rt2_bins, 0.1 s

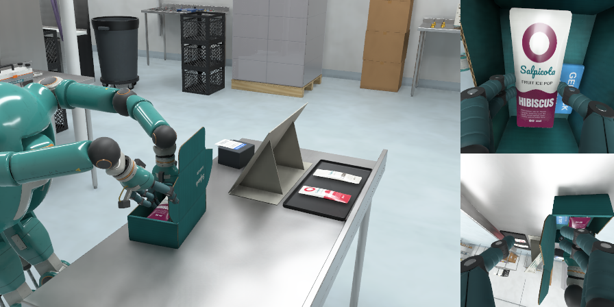R 669 -269 215, 33 57 -75, -94 24 -23, 67, tips 0 -42 145, 12 41 146, -12 41 147. L 596 -30 64, 0 0 -100, 100 -7 0, 55, tips 0 36 145, 12 -36 147, -12 -36 147. Base. Camera 1084 -1325 797, -20 91 -37, 98 22 1

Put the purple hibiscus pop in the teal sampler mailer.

0 128 128 128 128 128 128 119 128 128 128 128 128 128 128 128 128 128 128 128 128 128 128 132 128 132 128 128 124 128 128 124 128 128 128 128
